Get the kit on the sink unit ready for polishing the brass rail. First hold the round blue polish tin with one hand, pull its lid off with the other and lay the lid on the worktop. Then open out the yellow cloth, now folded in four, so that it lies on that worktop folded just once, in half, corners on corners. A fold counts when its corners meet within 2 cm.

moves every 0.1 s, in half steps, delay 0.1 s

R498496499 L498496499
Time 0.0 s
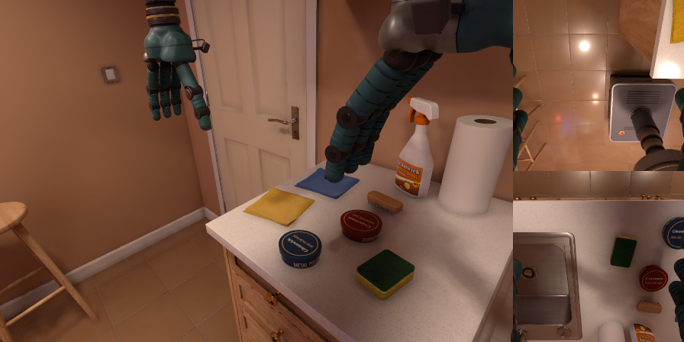C526 R549543319500600500434500575202t500381732i537616735m500616735r463616735e489410235 L443546449500600500566500424202t500620732i537383734m500383734r463383734e368409381

Li500497499r500497499
Li500483493r500483493
Li500472487r500472487
R498498496 Li500464478r500464478
Li500474482r500474482
Li500481485r500481485
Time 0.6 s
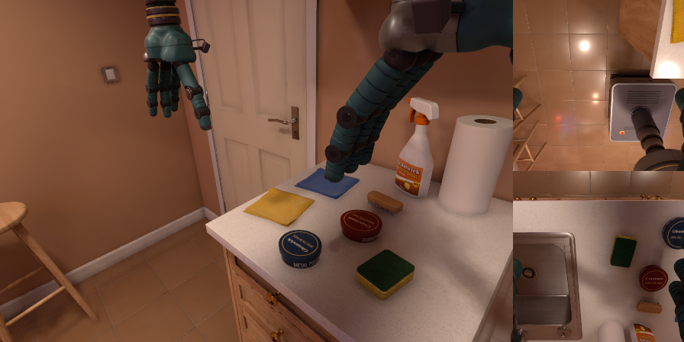C526 R549543319500600500434500575202t500381732i537616735m500616735r463616735e489410235 L443546449500600500566500424202t500620732i537349717m500383734r463349717e368409381

R498496499
L499498497
hold
Ri500504499r500504499
Ri500517493r500517493
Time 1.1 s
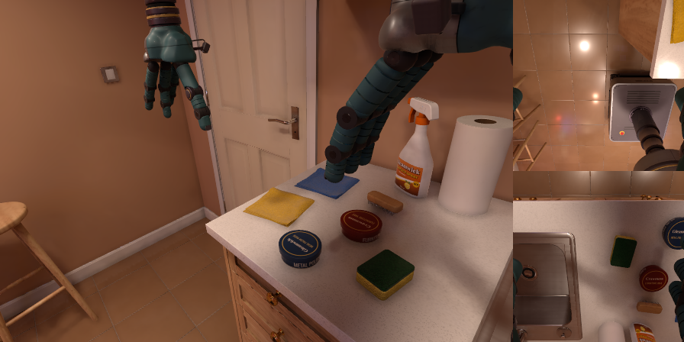C526 R549543319500600500434500575202t500381732i537616735m500616735r463616735e489410235 L443546449500600500566500425202t500619732i537336706m500383734r463336706e369409381

Ri500527487r500527487
Ri500531483r500531483
Ri500522486r500522486
Ri500519485r500519485
Ri500513489r500513489
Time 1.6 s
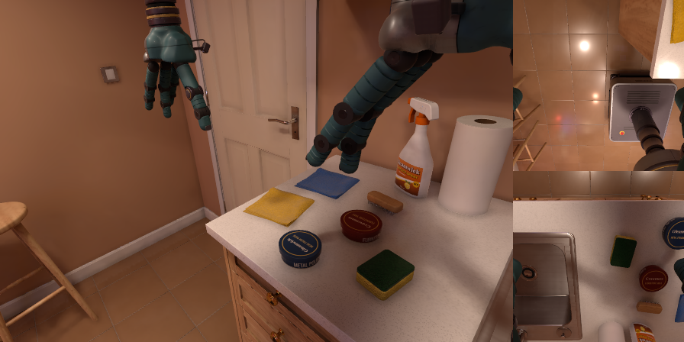C526 R549543319500600500434500575202t500381732i537653716m500616735r463653716e489410235 L443546449500600500566500424202t500619732i537336706m500383734r463336706e369409381

hold
Rt500501500 Lm500501500
R497498501500506500500t500506500m500494500 L501498496498502499500t500494500m500506500
R495502504501514498500t500511500m500489500 L503500492497504498500t500488500m500512500
R489510509502528497500t500511500m500489500 L510504485495510494500t500489500m500512500
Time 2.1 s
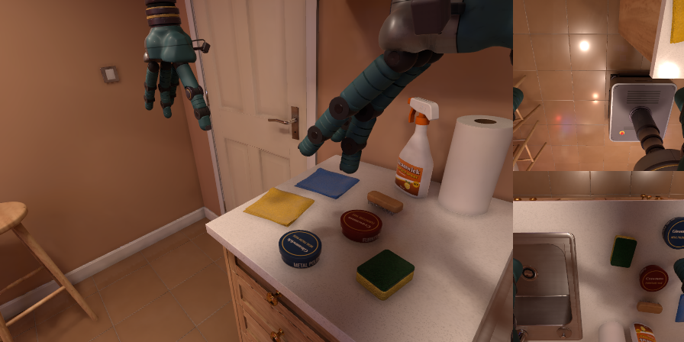C526 R549543319500600500437500577199t500385732i537664707m500612735r463664707e489409235 L443546449501600499565499424199t500615732i537336706m500388735r463336706e368409381

R484518516502544497500t500509499m500489499 L517508478492516490500t500491500m500511500
R481522521503556495500t500507499m500489499 L526514469489522488500t500493500m500511500
R480524522503562495500t500506500m500489500 L533520462487528484500t500494500m500511500
R477526523505564496500t500507500m500488500 L538524458485532480500t500494499m500511500
R479526524505564496500t500508500m500487500 L540526455484532477500t500493499m500511500
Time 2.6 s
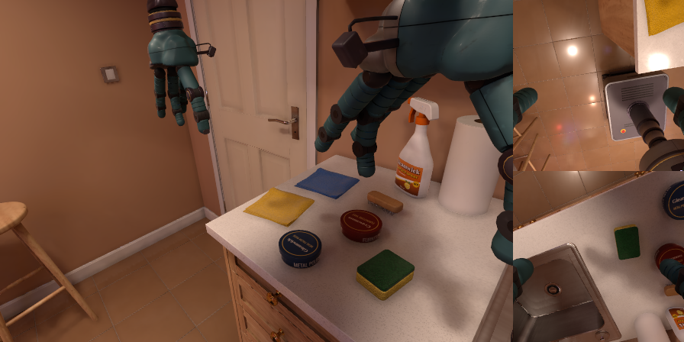C526 R545549324504600501478499598166t500398732i537664707m500593735r463664707e487408241 L450551442510599490548486413166t500602733i537336706m500408735r463336706e366413386

R479526524508562496500t500508500m500488500 L540526452484532477500t500492500m500511500
R479526524508562496500t500508500m500488500 L540526452485532475500t500491500m500511500
R478526521508562496500t500508500m500488500 L540524452486532474500t500491500m500512500
R478526521508562498500t500509500m500495500 L540526455488530472500t500491500m500512500
R478526521509562497500t500510499m500495500 L540526455489530470500t500491500m500512500
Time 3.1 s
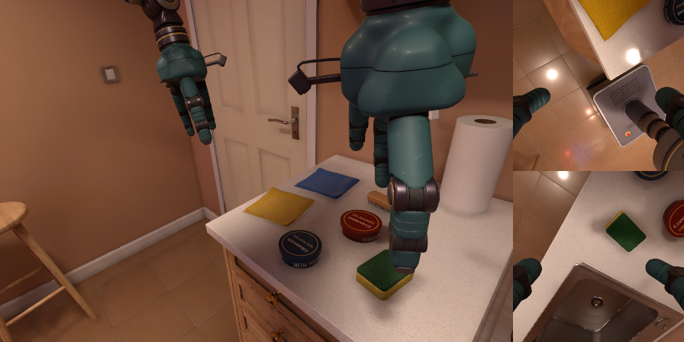C526 R540557331509600503537494593135t500410732i537664707m500573734r463664707e483406250 L462558430523593473515469406136t500590732i537336706m500426735r463336706e363422395

R480526523509564497500t500510500m500496500 L540528452489530470500t500490500m500505500
R479524524511562498500t500510500 L540526452490528469500t500490500m500504500e483564549
R478526521511562498500t500510500 L542526453490526469500t500490500e483568549
R479526520511562498500t500502500i500499501m500493500r500499501 L540528452491526467500t500490500e483572549
R478524521513562499500t500511500i500493506m500476498r500493506 L543528452492526466500t500490500e484576548
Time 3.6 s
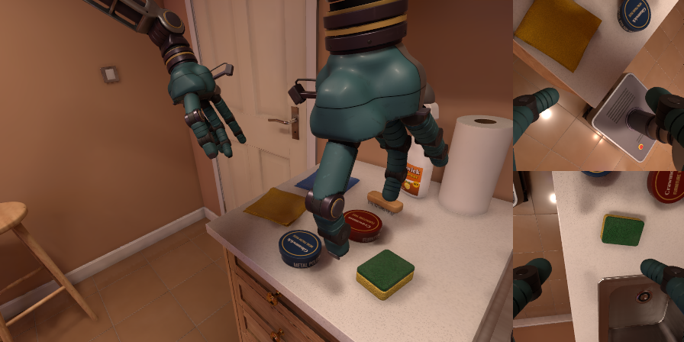C526 R535565337513599505582486555117t500424732i537664707m500569734r463664707e478405261 L473565417537583457480462410113t500576732i537336706m500434735r463336706e359436406

R478526521513562499500t500502500i500501500m500501500r500501500 L542528453495524465500t500498500i500502502m500508500r500502502e483582546
R478526521513562499500t500503500 L543528452495522465500t500488499i500507506m500525497r500507506
R478526521513562499500t500503500m500510501 L541528451496522463500t500497500i500499500m500499500r500499500
R478526521516562499500t500501500m500505500 L541528451494522462500
R480526523516562499500m500502500 L543528452497520462500
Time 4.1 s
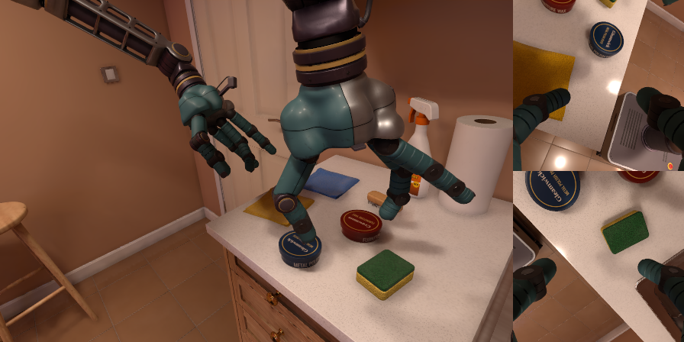C526 R530572343517598507598483498109t500429732i537664707m500567735r463664707e470405275 L484573405548568444449470420093t500566732i537338708m500444734r463338708e355456416

R478526521516560499500 L543530452497518462500i500499499r500499499
R478526521514560500500 L544528450497516462500
R479528520517560500500 L541528451497514462500
R480528523517562500500 L538524456499512466500
R478526521517562500500 L530520463500508471500
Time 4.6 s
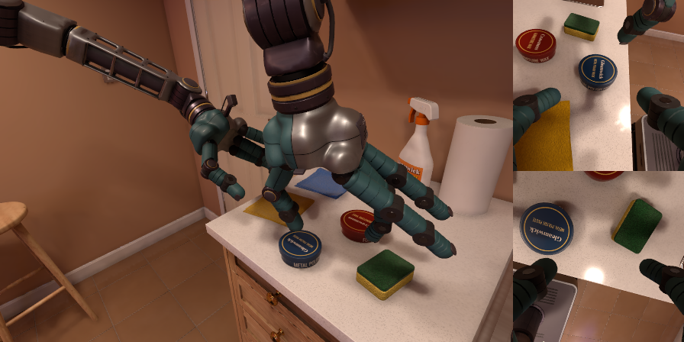C526 R525580350522597510580487442111t500429732i537664707m500568734r463664707e459408290 L496580393556549433428490431102t500567732i537336707m500436735r463336707e354482423

R478524521517558500500 L524514473500504478500
R480524518517554500500 L512510482499502487500
R484520513514544500500 L506504487499500494500
R489512509510530500500 L503498492499500497500
R495504504506514499500
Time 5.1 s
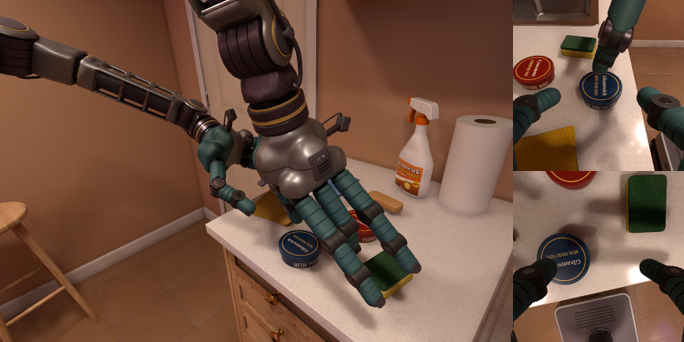C526 R521587355526596511542499409111t500429732i537664707m500568734r463664707e449412303 L500583389560541431424500435102t500567732i537336706m500436735r463336706e354492424

R497500498
hold
hold
hold
R498498499500500500500
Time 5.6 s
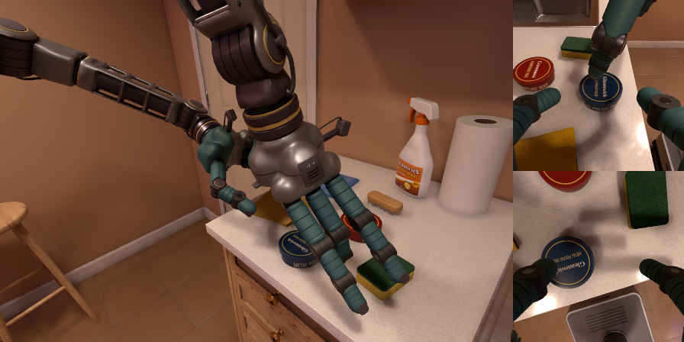C526 R520587356527596511539500408111t500429732i537664706m500568734r463664707e449412303 L500583388560540431424500435102t500567732i537336706m500436735r463336706e354492424

hold
R499496497 L499494494
hold
hold
hold
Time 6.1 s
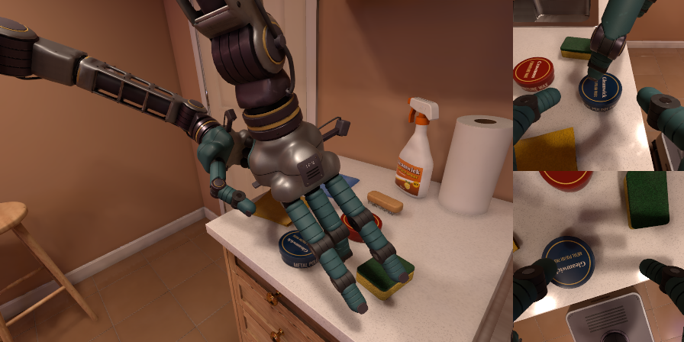C526 R520587356527596511539500408111t500429732i537664706m500568734r463664707e449412303 L500582388560540431424500435102t500567732i537336706m500436735r463336706e354492424

hold
R489510519
R476528542e495534540
R470554555
R472568548
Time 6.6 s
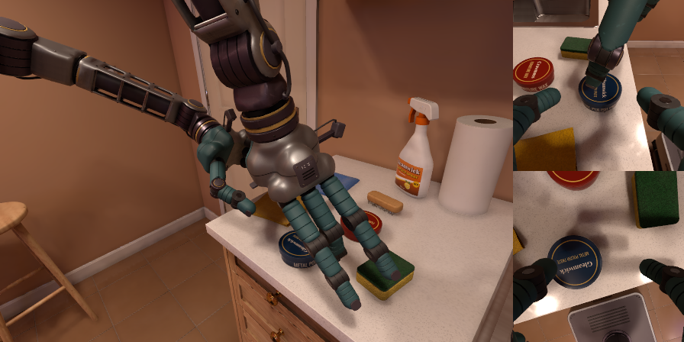C526 R517592362526596511539500408111t500429732i537664706m500568734r463664706e447417310 L500582388560540431424500435102t500567732i537336706m500436735r463336706e354492424

R481562528
R493542507
R499518494
hold
R499496497
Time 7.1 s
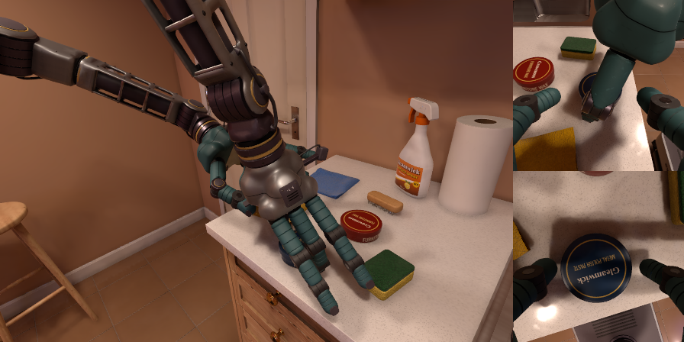C526 R514604367527596511539499408111t500429732i537664706m500568734r463664706e447425317 L500582388560540431424500435102t500567732i537336706m500436735r463336706e353492424

Rt500503500m500497500
Rt500505500m500495500
Rm500495500
Rt500505500m500495500
Rt500505500m500495500
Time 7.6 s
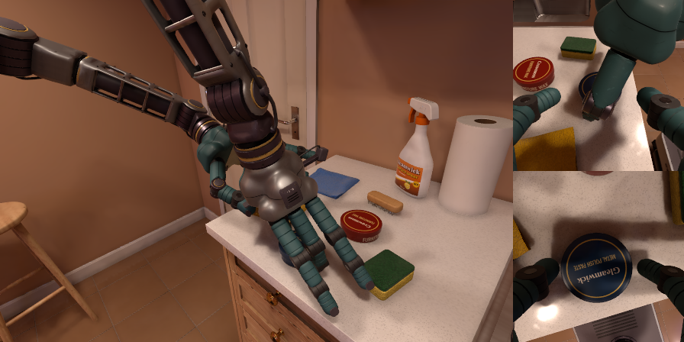C526 R514604367527596511539500408102t500433732i537664706m500564735r463664706e447425317 L500583388560540431424500435102t500567732i537336706m500436735r463336706e354492424

Rt500505500m500495500
Rt500500499m500495500
Rt500499500m500495500
Rm500495500
Rm500495500
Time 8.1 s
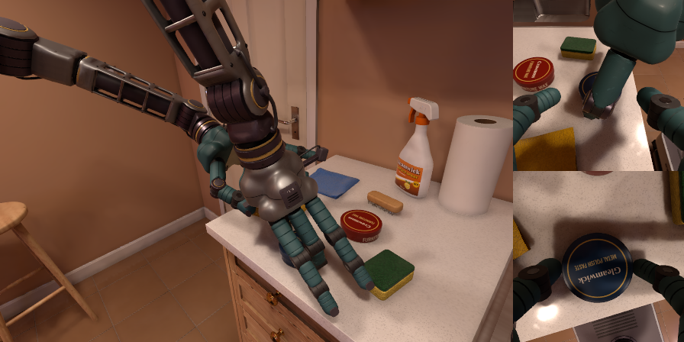C526 R514604367527596511539500408093t500436732i537664706m500557735r463664706e447425317 L500583388560540431424500435102t500567732i537336706m500436735r463336706e354492424

Rt500513499i500496504m500483497r500496504
Rt500526496i500490508m500465491r500490508
R499494497t500537492i500490508m500451484r500490508
R499478497t500535492i500490508r500490508
R499458497t500537492i500490507m500448484r500490507
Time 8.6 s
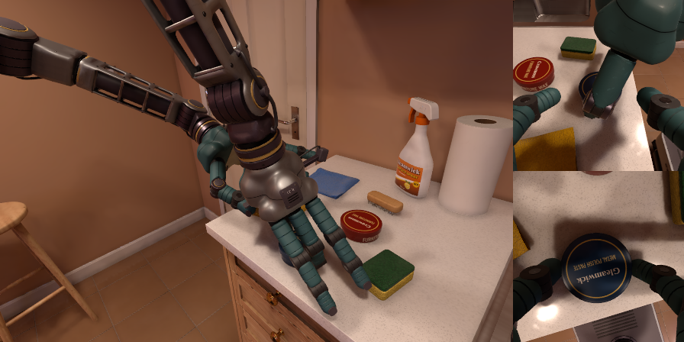C526 R514604367527596511539500408086t500439732i537654715m500553734r463654715e447424316 L500583388560540431424500435102t500567732i537336706m500436735r463336706e354492424

R499430497t500536492i500490507r500490507
R499412497i500489507m500448483r500489507
R499420497500500500500i500489507r500489507
R501442498i500489506r500489506
R502472497i500489506r500490506
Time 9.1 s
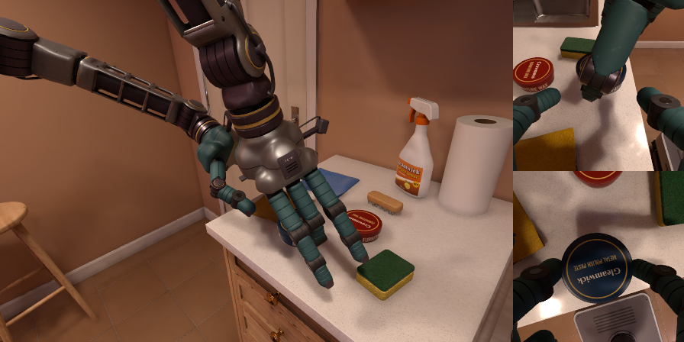C526 R514587367527596512539501408086t500440731i537638726m500553734r463638726e442413308 L500582388560540431424500435102t500567732i537336706m500436735r463336706e354492424

R501488498i500491504r500491504
Ri500492503r500493503
hold
Ri500497501r500497501
hold
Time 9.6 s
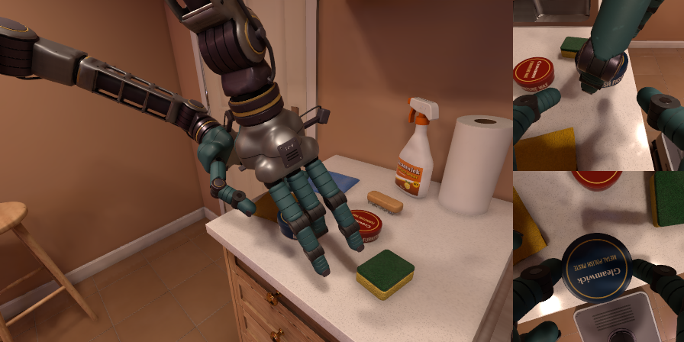C526 R514585367527596511539500408086t500440731i537625731m500553734r463626731e442413308 L500583388560540431424500435102t500567732i537336706m500436735r463336706e354492424

R499494497
R499492494
hold
hold
hold
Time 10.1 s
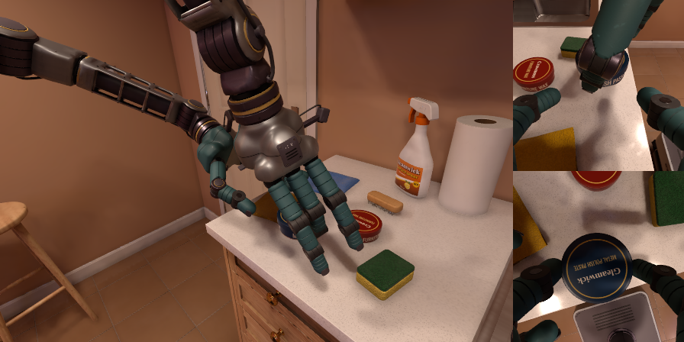C526 R514584367527596512539500408086t500440731i537624732m500553734r463625732e442412307 L500582388560540431424500435102t500567732i537336706m500436735r463336706e354492424

L511504481
L522512461
L536520440
L544522433502498501500
R499496497 L542520434
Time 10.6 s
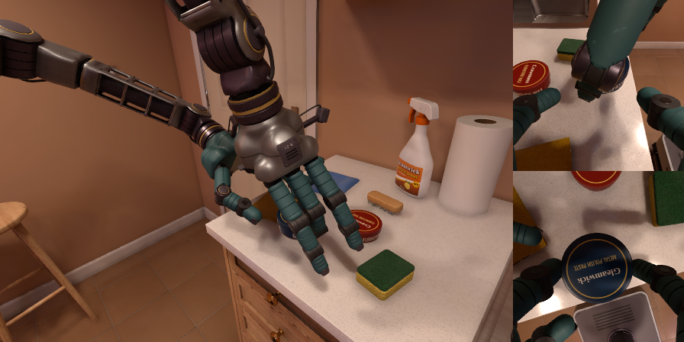C526 R514584367527596511539500408086t500440731i537624732m500553734r463625732e442412307 L506586380560540430424500435102t500567732i537336706m500436735r463336706e359495423

L536512447
L525506466
L517502475
L509500487
R499496497
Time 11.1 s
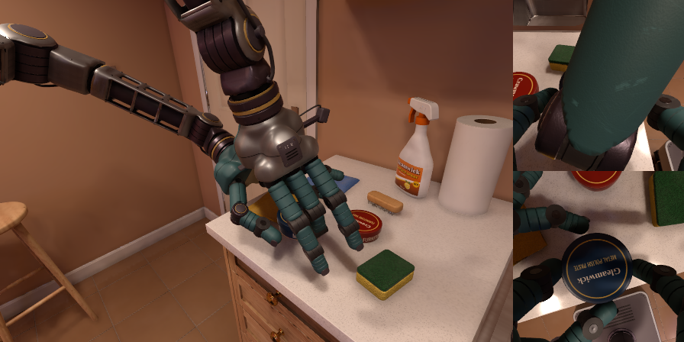C526 R514584367527596511539500408086t500440731i537624732m500553734r463625732e442412307 L513589371560541431424500434102t500567732i537336706m500436735r463336706e365497422

hold
Lt500497500m500503500
Lt500495500m500505500
Lm500505500
Lt500495500m500505500
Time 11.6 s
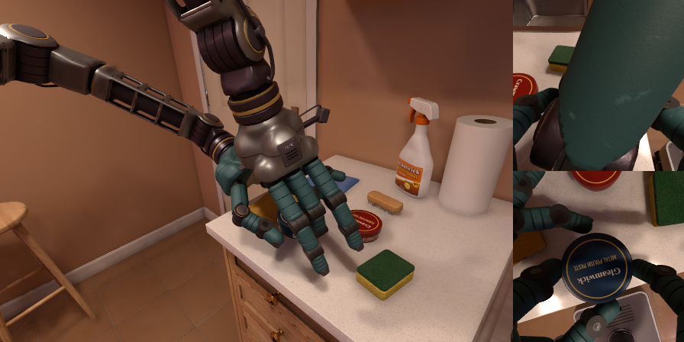C526 R514584367527596511539500408086t500440731i537624732m500553734r463625732e442413307 L513590370560541431425500434096t500564732i537336706m500439735r463336706e365497422

Lt500495500m500505500
Lt500495500m500505500
Lt500495500m500501500
Lt500495500
Lt500495500
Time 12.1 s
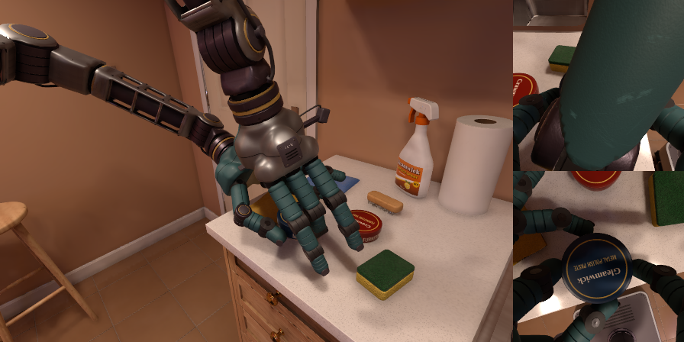C526 R514584367527596511539500408086t500440731i537624732m500553734r463625732e442413307 L514590370560541431425500434086t500558732i537336706m500443735r463336706e365497422

Lt500494499i500502501m500510499r500502501
Lt500482496i500508507m500531493r500508507
Lt500470492i500510508m500548486r500510508
Lt500467490i500510508m500552483r500510508
Lt500465490i500510508m500553483r500510508
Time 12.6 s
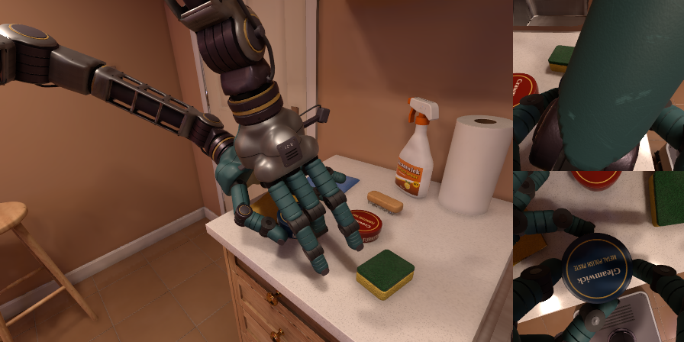C526 R514584367527596511539500408086t500440731i537624732m500553734r463625732e442413307 L514590370560541431425500434081t500554732i537344714m500445734r463344714e365497422

Li500510507r500510507
R499490497 Li500511507m500554483r500511507
R499484497 Li500511507r500511507
R499476497e508494491 Li500511506r500511506
R499470494 Li500511506r500511506
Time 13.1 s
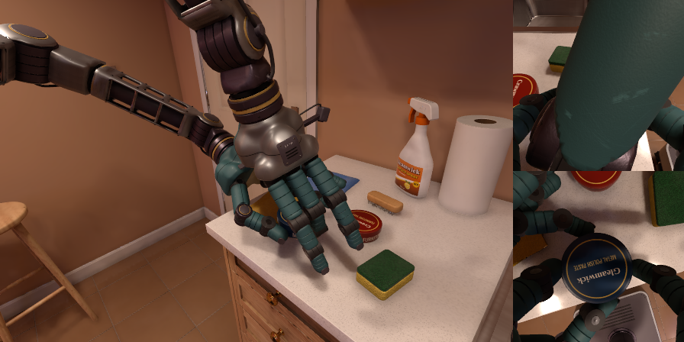C526 R514584367527596511539500408085t500440731i537624732m500553734r463625732e441412307 L514589370560541431425500434080t500554732i537359724m500445734r463359724e365497422

R499464497 Li500511506r500511506
R498470496 Li500510505r500510505
R499478497
R501484496
R501490496
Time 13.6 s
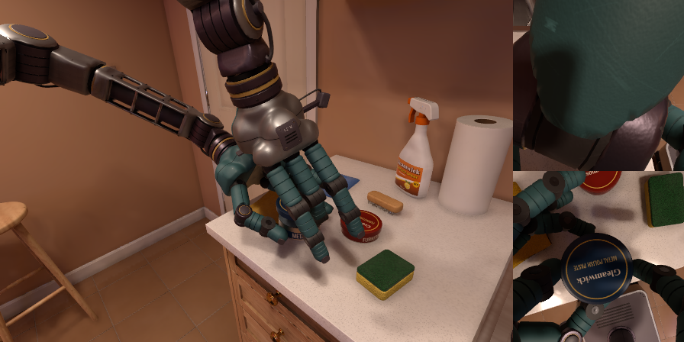C526 R514577367527596512539500408085t500440731i537624732m500553734r463625732e441408303 L513590370560541431425500434080t500554731i537375732m500445734r463375732e365497422

R499494497
hold
hold
R512492482t500533493i500499501m500452486r500499501 Lt500469492m500550485
R530486467t500527495i500498501m500459489r500497501 Lt500474494i500502501m500543489r500502501
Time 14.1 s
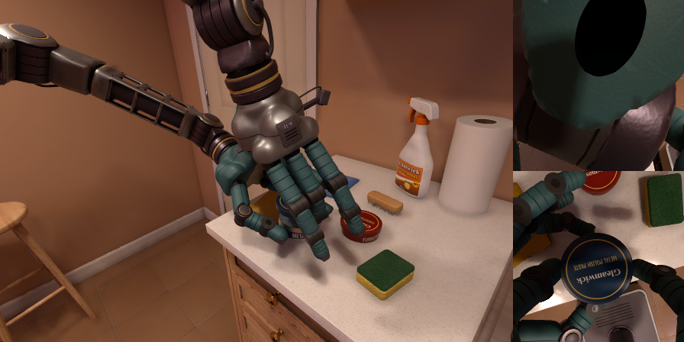C526 R514576367527596511539500408085t500440731i537624732m500553734r463624732e441408302 L513590370560541431425500434080t500554731i537376732m500445734r463376732e365497422

R560484454t500522497i500497502m500467493r500496502 L501498496502496504500t500479496i500504501m500535492r500504501e503498499
R586486452t500516498m500476496r500498501 L502500494506492509500t500485497i500503501m500527495r500503501e506480499
R606490461t500514498i500499500m500479496 L503502492510488514500t500487498i500501500m500523496r500501500
R611492476t500512499i500501499m500482497r500502499 L503502492514484519500t500489498i500498499m500520496r500498499
R588498485t500511499i500502499m500483497 L503504492515480520500t500490498m500519497
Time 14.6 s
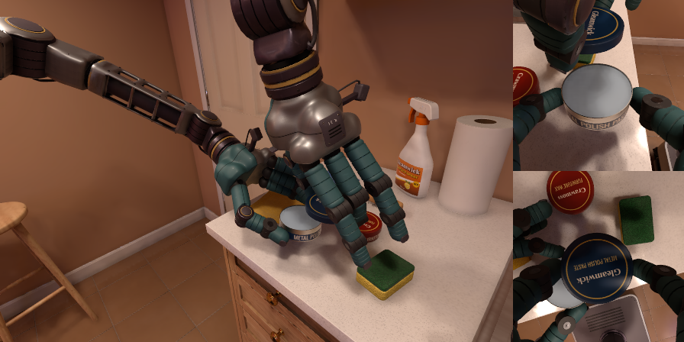C526 R534574357527596511539500408086t500439732i537621733m500554734r463622733e456409295 L514591370561548437429497429081t500554732i537379733m500444735r463379733e366487422

R562498491t500510499m500485498 L502502494515478517500t500491498i500498499m500517497r500498499
R541502497502500501500t500510499m500486498 L498502492515478517500m500516498
R539512500499500504500t500509499i500501500r500501500 L498504492515478517500t500491499m500515498
R558528503495500511500m500487498 L503506492516478516500t500492499i500499500r500499500
R579542508493500517500 L505508493516480516500m500514498
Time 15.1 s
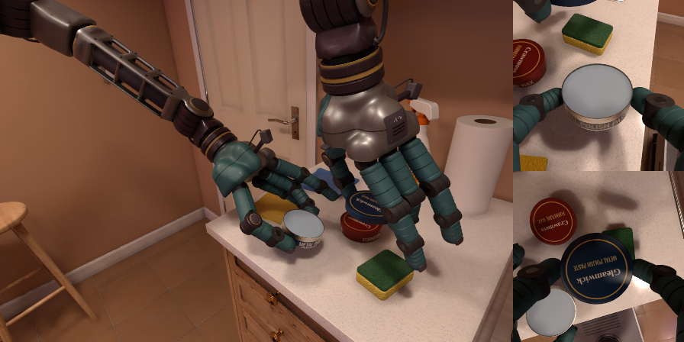C526 R549576356523597510539500408087t500438732i537624732m500554734r463624732e469417294 L515594369564564458447497415082t500555732i537377732m500445735r463377732e374466416

R593548510494500520500m500488498 L505510493515484517500
R592548507494500520500 L506512492514488522500
R579542505496500517500 L503514492515494525500
R566540506499500512500 L502512494514498526500
R554540506499500509500t500509499 L502512497514502526500e611438401
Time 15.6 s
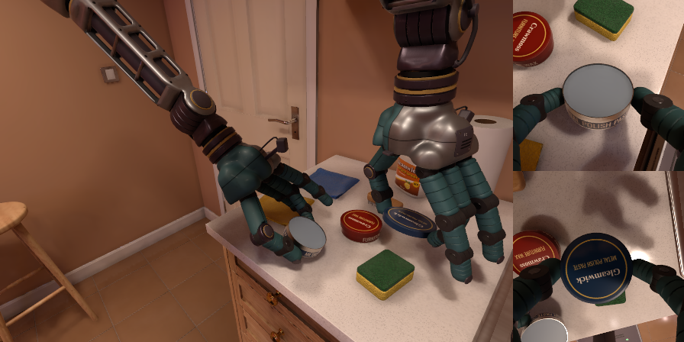C526 R571588359505600501539499408087t500438732i537624732m500554734r463624733e492445298 L516599368556578474458500409082t500556732i537376732m500445735r463376732e394446400

R538546504499500504500 L501510498515502527500e607448396
R524556504502500501500 L502512501516502530500e606456391
R512558501503500499500 L501510498516500530500e606464384
R504550501 L499508497518500534500e608474378
R499538502 L498510499520502535500e608488370
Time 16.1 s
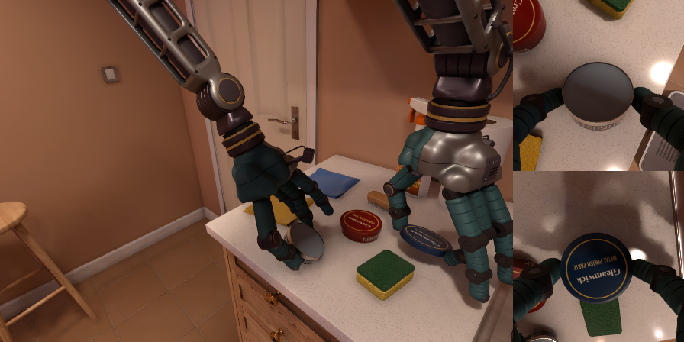C526 R579602359499600500539500408087t500438732i537624732m500554734r463624733e499464300 L516603368536591482458499409082t500556732i537376732m500445735r463376732e417435375

R497522501 L497512501521502536500e608504368
R496512499 L498512499520500535500
L498508499515500527500
L497506501511500520500
hold
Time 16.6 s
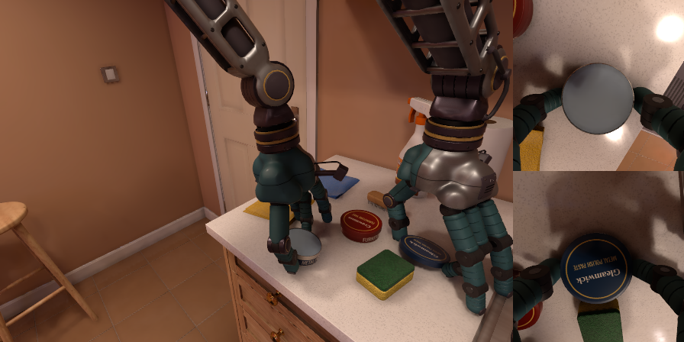C526 R579607360500600500539500408087t500438732i537624732m500554734r463624733e499465301 L516605368511599494458500409082t500556732i537376732m500446734r463376732e435436351

hold
hold
Rt500507499m500490499 Lm500512498
Rt500503500m500496500 Lt500494499i500492496m500508499r500493497
Rt500499500m500501500 Lt500503500i500475486m500499500r500478488
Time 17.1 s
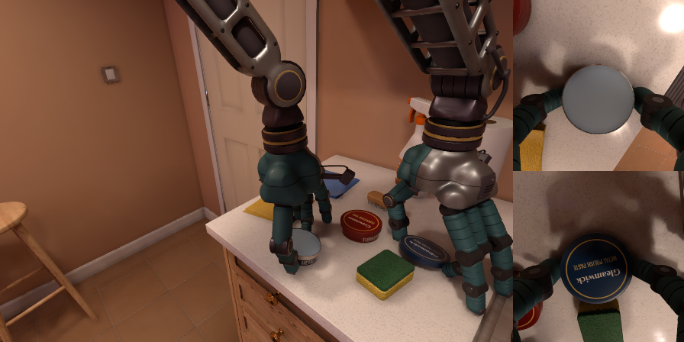C526 R579607360500600500539500408087t500438732i537624732m500554734r463624733e499465301 L516606368509600496458500409082t500556732i537376732m500446734r463375732e436436350

Rt500499500 Lt500510500i500473484m500491500r500471483
R497502498t500498500m500502500 Lt500511500i500479486m500489500r500474483
Rt500497500m500503500 L494504498t500511500i500483487m500489500r500481485
Rt500495500i500503499m500506500r500503499 Lt500508500i500488491m500491501
Rt500484500i500539475m500499501r500540474 Lt500506500i500492493m500493501
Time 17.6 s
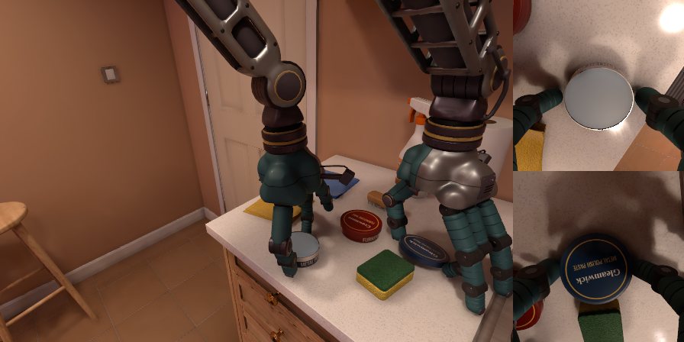C526 R579607360500600501539501408092t500436732i537624732m500556734r463624733e499465300 L516606368508600497458500409101t500567732i537341711m500437734r463340710e436436349

Rt500487501i500534479m500503501r500534479 Li500497497m500493501
Rt500494500i500512492m500498500r500512492
Rt500501500i500492506m500498500r500491506 L494502501499502502500t500503500m500496501
Ri500490507r500490508 Lt500497500i500501502m500504500r500502502
R494500501t500503500i500489507m500499501r500489507 Lt500493500i500506505m500510500r500507506
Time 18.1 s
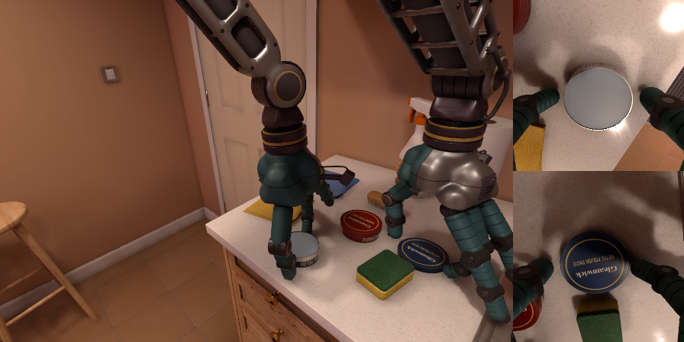C526 R579607359500600500539500408103t500425732i537649719m500556733r463648719e499465301 L515606368508600497458501409109t500571732i537336706m500434735r463336707e436436349

Rt500502500i500489507m500502501r500489507 Lt500491500i500510508m500513499r500510508
Rt500501500i500490506m500504501r500495503 Lt500492499i500510508m500510499r500510508
R496490499t500506500i500513491m500510501r500515490 L494492498t500495500i500510508m500502500r500510508
R496474499t500505500i500521485m500512501r500520486 L496474499t500498500i500510507m500497500r500510507
R492448497500494500500i500521485m500510500r500516488 L494448508500494500500i500491493m500496501r500491493
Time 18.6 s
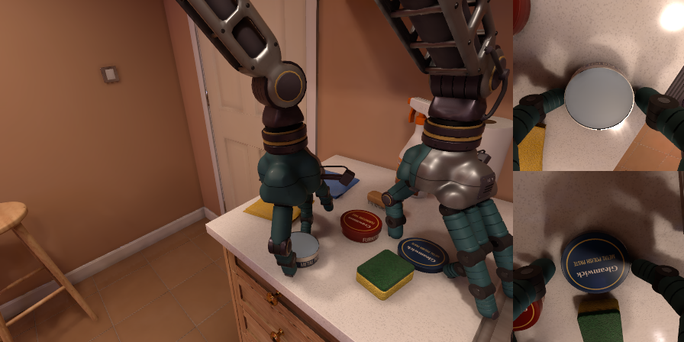C526 R579606360500600500539500408105t500429732i537646721m500562735r463649720e499464300 L515605369508600496458500409090t500563732i537350718m500444734r463350718e435435349

R486426495500486500500t500501500i500514489m500498500r500512490 L493430522499484502500t500499500i500484488m500501500r500484487
R475430490500470500500t500506500m500489500e497456479 L488436550498468503500t500493500m500508500
R465452483500452500500t500511500m500488500 L484458576498450506500t500488500m500512500
R457476478499440502500t500512500m500488500 L481478599497436508500t500488500m500512500
R453484477499434502500t500512500m500488500 L482488609497430508500t500488500m500505500
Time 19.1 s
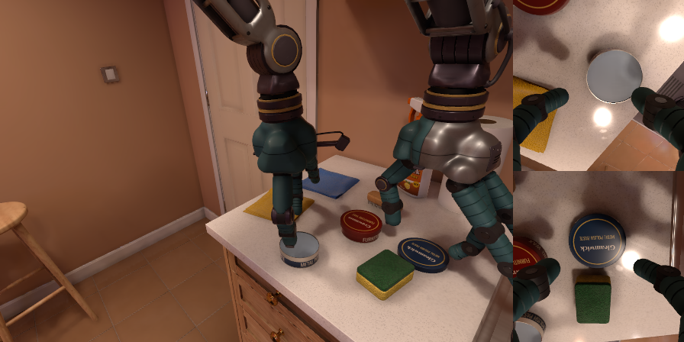C526 R574593357501600501562500422091t500437732i537664707m500557735r463664707e496448294 L513592380506600498485499401075t500555732i537336707m500451734r463336707e431430349

R451484476498430503500t500512500m500488500 L478490613500428507500t500495500m500504500
R449484475498430503500t500513500m500488500 L478490611501430506500t500495500
R448484474498432503500t500513500m500487500 L480488603502432504500t500498500i500502501m500505500r500502502
R448486474499432502500t500513500m500489500 L483488600505436503500t500499500i500500499m500501500r500499500
R449484475497430501500t500506500m500494500 L486492577505450503500t500499500i500499499
